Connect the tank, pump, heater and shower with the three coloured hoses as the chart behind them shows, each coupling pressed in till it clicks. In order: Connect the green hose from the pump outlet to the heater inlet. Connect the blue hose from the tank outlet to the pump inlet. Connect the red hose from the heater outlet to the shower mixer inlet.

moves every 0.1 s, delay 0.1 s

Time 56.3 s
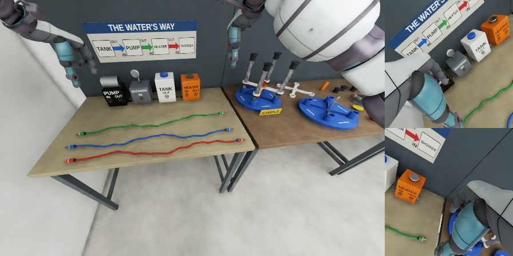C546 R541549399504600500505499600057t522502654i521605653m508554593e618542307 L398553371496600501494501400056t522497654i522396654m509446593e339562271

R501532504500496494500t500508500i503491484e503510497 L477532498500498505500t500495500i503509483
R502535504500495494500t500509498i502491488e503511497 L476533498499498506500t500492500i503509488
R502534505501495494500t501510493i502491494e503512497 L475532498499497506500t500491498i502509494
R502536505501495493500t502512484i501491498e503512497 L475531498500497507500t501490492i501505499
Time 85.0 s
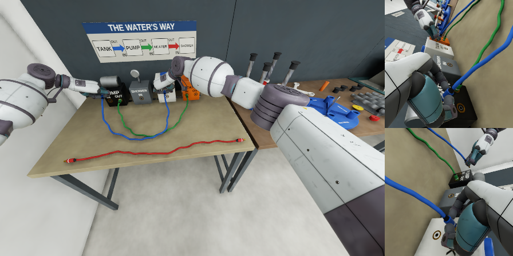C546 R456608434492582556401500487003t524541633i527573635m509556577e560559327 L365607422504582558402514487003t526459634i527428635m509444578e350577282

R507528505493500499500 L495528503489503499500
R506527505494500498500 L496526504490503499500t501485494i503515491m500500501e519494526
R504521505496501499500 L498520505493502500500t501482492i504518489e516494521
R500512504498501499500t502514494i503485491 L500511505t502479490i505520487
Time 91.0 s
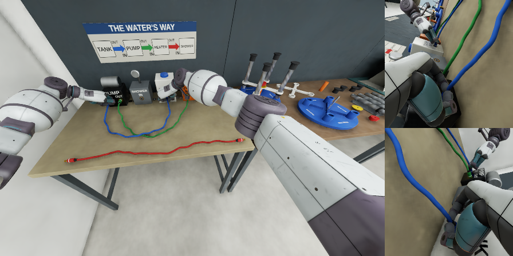C546 R456624439489581557402500481000t526542632i528564633m509555580e549566326 L364623427506580559401513492000t528451630i528434632m509445579e358581290

R503499499t501521490i503485490m500500502 L502502499t500485492i503513492m500500503
R502499503t500504499i500504498m500499508 L501500503500499500500t497502499i499496499m500502508
Rt499492501i498517501m500499509 L501500504t497514502i498484502m500500510
R501498503t499489502i497519502m500500508 Lt496517503i497481503
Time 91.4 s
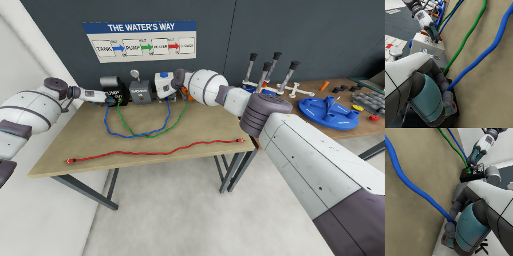C546 R456624438492582557401500486000t525543632i528568633m509554584e553565326 L364623426504581558402514487000t528453631i528431632m509446584e355582286

R501498502500500500500t499488502i497518502m500500507 L500499502t496516503i498484503m499500507
R500497500t500495500i499507501 L499498500i499494501
R500490497t500499499i500501500e506491502 L499489497t500501500
R500481494i500497500e510486503 L499480494t500498500i500502500m500500501
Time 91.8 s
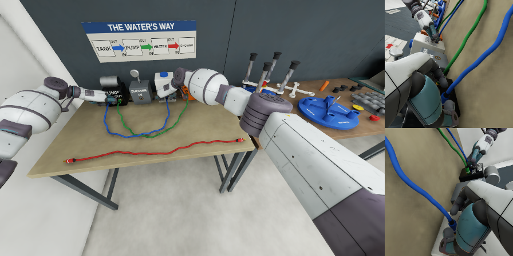C546 R457623439492582557401500486018t524532634i525586635m509554592e553565325 L365623426504581558402514487020t524470634i525414635m508446593e356582286

R500473492t500501500e513483503 L499472492500499500500
R500470492 L499471491
R499473493 L500472493
R498479494 L502478495
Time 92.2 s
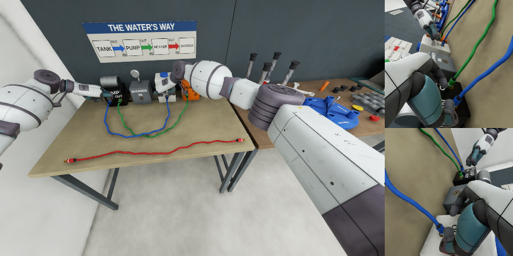C546 R456612436492582557401500486016t524533633i525584635m509554593e557558327 L364611423503581558402514486017t524468633i525416635m508446593e351579283

R498486496 L502485497
R498491498 L501491498
R499495499500501500500 L501495500
hold
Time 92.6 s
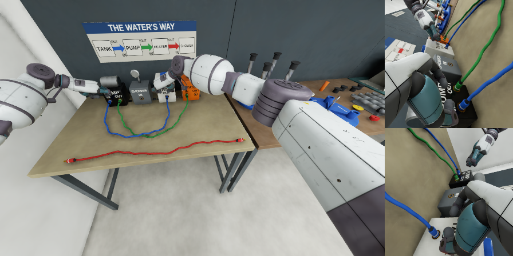C546 R456607434492582557401500486016t524533633i525584635m509554593e560554327 L365605422503581558402514486017t524468633i525416635m508446593e349576281

R500500500500500500500 L500500500
hold
hold
R504499497500501500500 L500500496500499500500
